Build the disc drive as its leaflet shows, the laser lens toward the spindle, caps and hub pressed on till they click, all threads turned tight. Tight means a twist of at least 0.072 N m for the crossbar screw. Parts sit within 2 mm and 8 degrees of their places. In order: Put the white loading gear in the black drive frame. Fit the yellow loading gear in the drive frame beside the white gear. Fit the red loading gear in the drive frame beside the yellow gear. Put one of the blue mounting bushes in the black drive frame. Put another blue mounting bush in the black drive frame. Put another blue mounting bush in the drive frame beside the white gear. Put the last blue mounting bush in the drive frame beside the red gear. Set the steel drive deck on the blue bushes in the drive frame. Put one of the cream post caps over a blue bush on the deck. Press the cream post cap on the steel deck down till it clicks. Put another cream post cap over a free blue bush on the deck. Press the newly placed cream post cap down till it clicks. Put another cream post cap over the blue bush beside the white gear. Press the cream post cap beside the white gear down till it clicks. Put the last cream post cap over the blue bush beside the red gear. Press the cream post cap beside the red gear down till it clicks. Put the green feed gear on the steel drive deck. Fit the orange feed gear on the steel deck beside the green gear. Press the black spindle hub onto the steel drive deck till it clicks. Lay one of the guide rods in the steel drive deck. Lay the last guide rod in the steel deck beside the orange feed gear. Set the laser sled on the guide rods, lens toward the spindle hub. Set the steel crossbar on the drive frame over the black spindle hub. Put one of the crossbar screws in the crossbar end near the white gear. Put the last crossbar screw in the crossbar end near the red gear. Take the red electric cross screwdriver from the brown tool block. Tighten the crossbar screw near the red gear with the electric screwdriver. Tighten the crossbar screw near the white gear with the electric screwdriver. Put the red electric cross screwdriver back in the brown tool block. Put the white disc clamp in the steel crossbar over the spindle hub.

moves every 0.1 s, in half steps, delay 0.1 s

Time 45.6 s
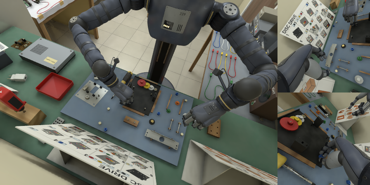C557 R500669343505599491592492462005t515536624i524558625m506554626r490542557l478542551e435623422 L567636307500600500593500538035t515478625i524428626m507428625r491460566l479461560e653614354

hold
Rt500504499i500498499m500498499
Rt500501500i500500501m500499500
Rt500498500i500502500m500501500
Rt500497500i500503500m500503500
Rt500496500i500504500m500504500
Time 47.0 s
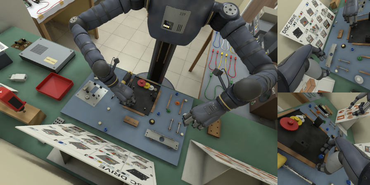C557 R500669343505599491592492462043t515514624i524572625m506572625r491539563l479539558e435623422 L567637306500600500593500538035t515478625i524428626m507428625r491460566l479461560e653614354

R500482502
R497472494r500501501
R491464483r500501501
R479468463502500500500
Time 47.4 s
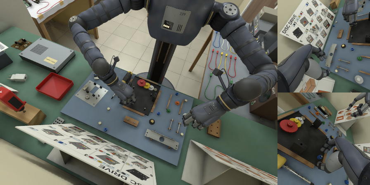C557 R500666342505599491592492462036t515521624i524572625m506572625r490539565l478539560e435622422 L567636307500600500593500538035t515478625i524428626m507428625r491460566l479461560e653614354

R466478441504500499500
R457488425504500499500
R454496419504500499500
R452500418504500501500e537484440
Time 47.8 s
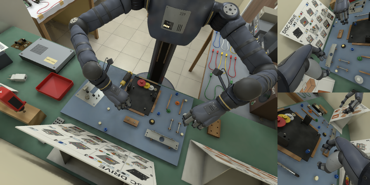C557 R493661331505600493592492462036t515521624i524572625m506572625r490540566l478539560e439621414 L567636307500600500593500538035t515478625i524428626m507428625r491460566l479461560e653614354

R452500418504500501500
R454506421502502502500
R457516427502502502500
R465524446
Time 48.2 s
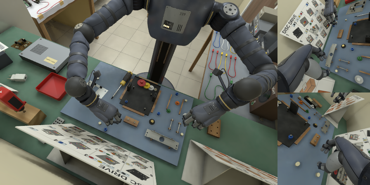C557 R483661313506600496592493462036t515521624i524572625m506572625r490540566l478539560e449617399 L567636306500600500593500538035t515478625i524428626m507428625r491460566l479461560e653614354

R483532473
R492528491500500502500
R496514499
hold
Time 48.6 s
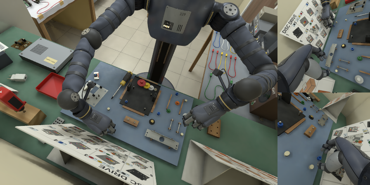C557 R478667306505600498592494462036t515521624i524572625m506572625r490540566l478539560e458617391 L567637306500600500593500538035t515478625i524428626m507428625r491460566l479461560e653614354

hold
R502512500t500503500i500496500m500496500
R502522500500502500500t500504500
R502518500i500496500m500496500
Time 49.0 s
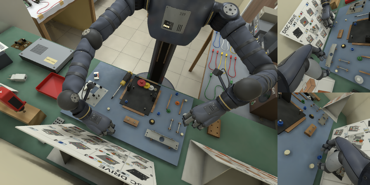C557 R478668306505600498592495462035t515522624i524571625m506571625r490540566l478539560e458617391 L567636307500600500593500538035t515478625i524428626m507428625r491460566l479461560e653614354

R500508498t500503500i500496500m500496500
R500504500t500503500i500496500m500496500
Rt500503500i500495500m500496500
Rt500503500i500495500m500496500
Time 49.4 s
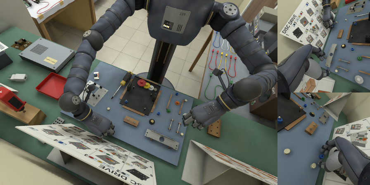C557 R478671306505600498592494461025t515526624i524566625m506565625r490540566l478539560e459618390 L567636306500600500593500538035t515478625i524428626m507428625r491460566l479461560e653614354

R500500500t500504500i500495500m500496500
Ri500495500m500495500
Rt500504500i500495500m500495500
Rt500504500i500495500m500495500
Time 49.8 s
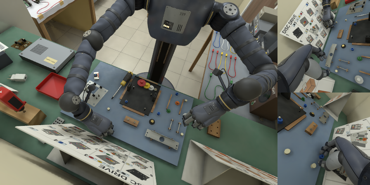C557 R478671306505600498592495461016t515530624i524560625m506560625r490540566l478539560e459618391 L567636307500600500593500538035t515478625i524428626m507428625r491460566l479461560e653614354

Rt500504500i500495500m500495500
Rt500504500i500495500m500495500
Rt500501500i500499500m500499500
Rt500505499i499498499m500499499r500500499l500500499
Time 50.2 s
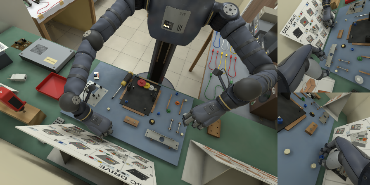C557 R478671306505600498592494461008t515532625i524555626m506555626r490540566l478539560e459618391 L567636307500600500593500538035t515478625i524428626m507428625r491460566l479461560e653614354

Rt501510497i498496498m500497498r500500497l501500497
Rt501512496i498495498m500495497
Rr500500497
Rt500508498i499495498m500495498r500500497l501500497
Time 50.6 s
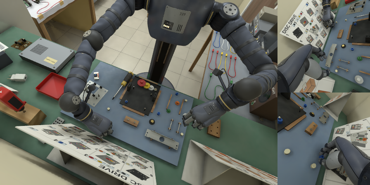C557 R478671306505600498592494461006t515534624i523554626m506555625r490540564l479539557e459618391 L567637306500600500593500538035t515478625i524428626m507428625r491460566l479461560e653614354

hold
Rr500500497
Rr500501497l500500498
hold
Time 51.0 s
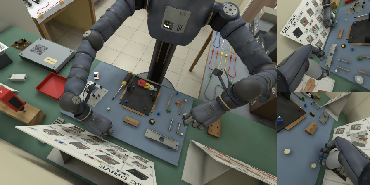C557 R478671306505600498592494461006t515533624i523554625m507555625r490540560l479539555e459618391 L567636306500600500593500538035t515478625i524428626m507428625r491460566l479461560e653614354

hold
Rt502509498i500497499m499495498r500501498l500501499
Rt502510497l500501499
Rl500501499
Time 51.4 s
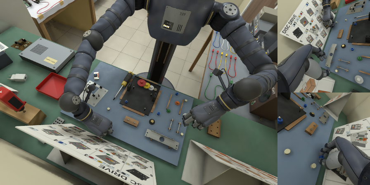C557 R478671306505600498592494461006t514533624i524553625m507555625r490541558l479539553e459618391 L567636306500600500593500538035t515478625i524428626m507428625r491460566l479461560e653614354

Ri499496499r499501499l500501499
hold
R500494500t502507498r499501499l500501499
R500486500
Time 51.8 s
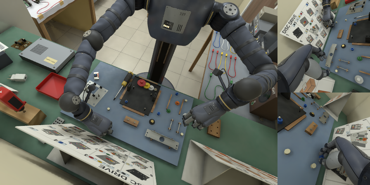C557 R478671306505600498592494461005t515535624i524554626m506555625r490542557l478541552e459618391 L567636306500600500593500538035t515478625i524428626m507428625r491460566l479461560e653614354

R502470502500504500500r500501500
R505452503500508500500t501507498m500496498
R523444514500512500500l501500501e461484528
R548448529500520500500t501505499i499497499r500500501
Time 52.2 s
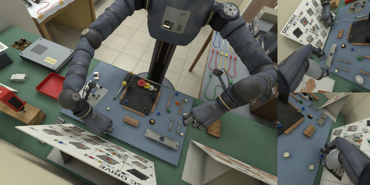C557 R479665306505600498591495458005t516534624i524554626m506555625r490543556l478542551e456617392 L567637306500600500593500538035t515478625i524428626m507428625r491460566l479461560e653614354

R569466542500524500500m500497499
R581484550500524500500r500499501l500499501
R587492552500526500500t501507498i499496499
R590498554500526498500t501508498m500496498
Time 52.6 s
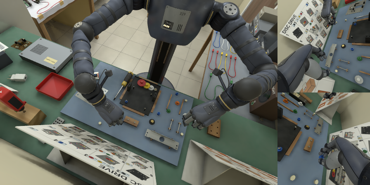C557 R492657314504600496583495444006t516533624i524554626m506555626r490542557l478541552e446616401 L567636307500600500593500538035t515478625i524428626m507428625r491460566l479461560e653614354

R590500554500526498500t501509497i498495498m500495497r500501499l500501500
R587500552502526498500t501509498l501501499
R585504549502526498500m499495498
R580512546500524498500
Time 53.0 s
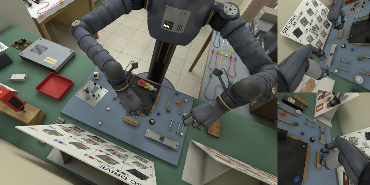C557 R511657325503600496570495429006t515534624i524554626m507554625r490543557l478541552e443617405 L567636307500600500593500538035t515478625i524428626m507428625r491460566l479461560e653614354

R560522535500518500500e514512489
R532530520
R514526508
hold
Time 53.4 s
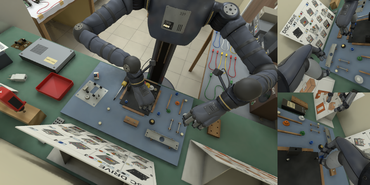C557 R524661332503600495560494420005t515534625i524554626m506554625r490543557l479542552e445620404 L567636307500600500593500538035t515478625i524428626m507428625r491460566l479461560e653614354

hold
R500500502
hold
R498502500502500500500
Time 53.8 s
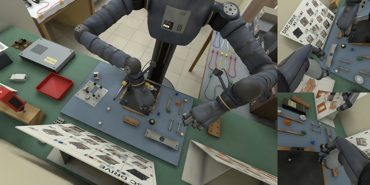C557 R525663333503600495560494420005t515534625i523554626m506554625r490543557l479542552e446621404 L567636306500600500593500538035t515478625i524428626m507428625r491460566l479461560e653614354

R498504498504500501500
R500508500
R500510500
R500510500
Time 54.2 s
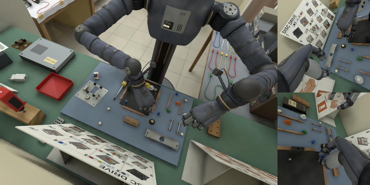C557 R525664333502600497560496420005t515534625i523554626m506554625r490543557l479542552e446621403 L567636306500600500593500538035t515478625i524428626m507428625r491460566l479461560e653614354

R500510500
R500510500
R500510500
R500510500
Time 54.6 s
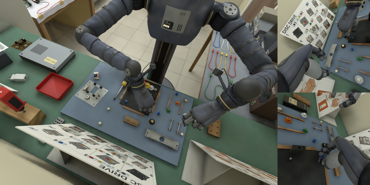C557 R525666333502600497560496420005t515534625i523554626m506554625r490543557l479542552e447622404 L567636307500600500593500538035t515478625i524428626m507428625r491460566l479461560e653614354

R500510500
R500510500
R500510500
R500508500
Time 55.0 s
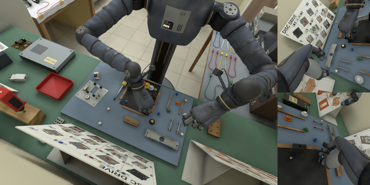C557 R525668333502600497560496420005t515534625i523554626m506554625r490543557l479542552e447623404 L567636306500600500593500538035t515478625i524428626m507428625r491460566l479461560e653614354

hold
hold
Rt501507498i500497499m500497499
Rt500502500i500499500m500499500
Rt500499500i500501500m500501500
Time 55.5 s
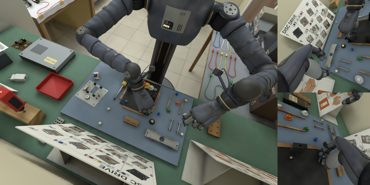C557 R525669333502600497560496420006t515533625i524554626m506554626r490543557l479542552e447624404 L567636306500600500593500538035t515478625i524428626m507428625r491460566l479461560e653614354

Rt500498500i499502500m500502500
Rt500497500i500504500m500503500
Rt500496500i500506500m500505500
Rt500487500i500515500m500514500r500498503l500498504
Rt500484499i500514500m500514500r500499503l500499503
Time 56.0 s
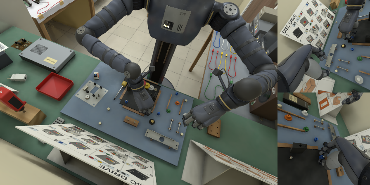C557 R525669333502600497560496420012t515531625i524558626m506558626r490543557l479542552e447624404 L567636306500600500593500538035t515478625i524428626m507428625r491460566l479461560e653614354

Rt500485499r500497504
Rr500499506l501498503
Rt500502500l501498503
R500498500t500507501
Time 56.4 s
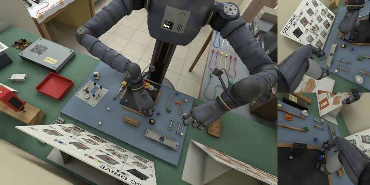C557 R525669333502600497560496420042t515515624i524572626m506571626r490540562l478540555e447624404 L567636306500600500593500538035t515478625i524428626m507428625r491460566l479461560e653614354

Rr500500502l500500502
Rt500504500
R500496502
R500488502l500501501
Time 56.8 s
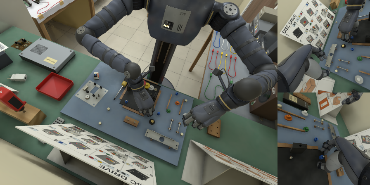C557 R525669333502600497560496420036t515521625i524572626m506572626r490540566l479538558e447624404 L567636306500600500593500538035t515478625i524428626m507428625r491460566l479461560e653614354

R500476500
R500460500
R507446505
R528442517
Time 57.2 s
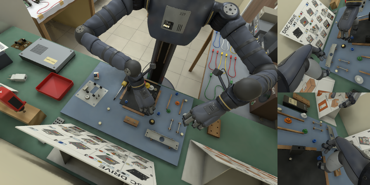C557 R525664333502600497560496420035t515522624i524572626m506572626r490540566l478539559e446622404 L567636306500600500593500538035t515478625i524428626m507428625r491460566l479461560e653614354

R551446531
R569464542e525488469
R579484550
R583494551
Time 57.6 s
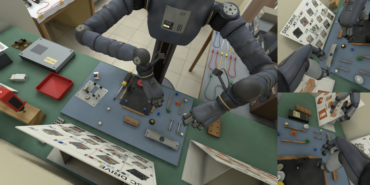C557 R535653339502600497560496420035t515522624i524572626m506572626r490540566l478539559e449618399 L567637307500600500593500538035t515478625i524428626m507428625r491460566l479461560e653614354

R583498551500500498500
R581500552
R581504552
R581512552
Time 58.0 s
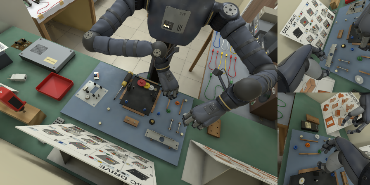C557 R553652350503600497560495420035t515522624i524572626m506572626r490540566l478539559e459621391 L567636306500600500593500538035t515478625i524428626m507428625r491460566l479461560e653614354

R576524547
R558544536
R537558523e529530501
R517556513498500498500
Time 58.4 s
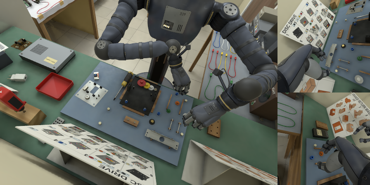C557 R569658359503600497560496420035t515522624i524572626m506572626r490540566l478539559e473627386 L567636306500600500593500538035t515478625i524428626m507428625r491460566l479461560e653614354

R503542504
R498522500
hold
hold
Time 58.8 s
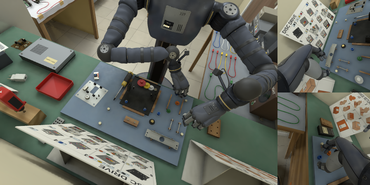C557 R571667361503600496560494420035t515522624i524572626m506572626r490540566l478539559e474631388 L567636307500600500593500538035t515478625i524428626m507428625r491460566l479461560e653614354

R500502500i500498499m501498499
R502510498t500505500i500494499m501494499
R502520498
R502516500500500502500i500496500m500495500
R500510500t500504500i500497500m500496500
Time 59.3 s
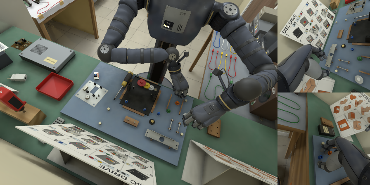C557 R571669360503600496560494420027t515525624i524567625m507567625r490540566l478539559e474632388 L567636306500600500593500538035t515478625i524428626m507428625r491460566l479461560e653614354

Rt500504500i500497500m500496500
Rt500504500i500496500m500496500
Rt500504500m500496500
Rt500504500i500497500m500496500
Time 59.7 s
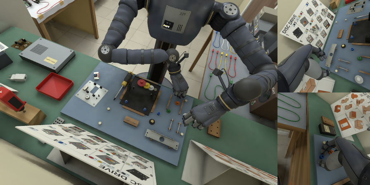C557 R571671360502600496560495420019t515529624i524563625m507562625r490540566l478539559e474633388 L567636307500600500593500538035t515478625i524428626m507428625r491460566l479461560e653614354

Rt500504500i500496500m500495500
Rt500504500m500495500
Rt500504500i500496500m500495500
Rt499500500i500496500m500501500
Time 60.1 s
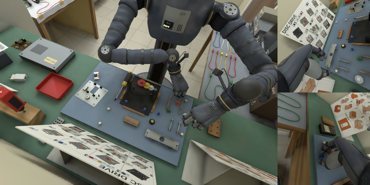C557 R571671360502600496560495420010t515533625i524559625m507557625r490540566l478539559e474633388 L567636306500600500593500538035t515478625i524428626m507428625r491460566l479461560e653614354

hold
Ri500496500
Rt500505499i499500500m499497499
Rt501510497i499499499m499494498r500501498l501500499
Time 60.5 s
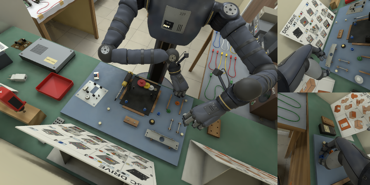C557 R571671360502600496560495420009t515533625i524556625m507558625r490540566l478539559e474633388 L567636306500600500593500538035t515478625i524428626m507428625r491460566l479461560e653614354

Rt501509498i499499499m500495499r500500497l501500497
Rt500506499i500497499m500497499
Rt500506499m500496499r500500497
Rt499507498i499496499m500496498r500500497l500500498
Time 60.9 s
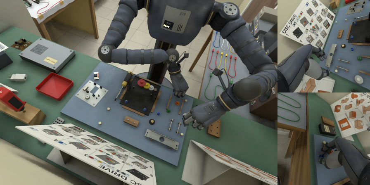C557 R571671360502600496560495420006t516535624i524556625m506556625r490540564l479539557e474633388 L567636306500600500593500538035t515478625i524428626m507428625r491460566l479461560e653614354

Rl500500498
Rr500500497l500501498
R500496500l500501498
R500488500
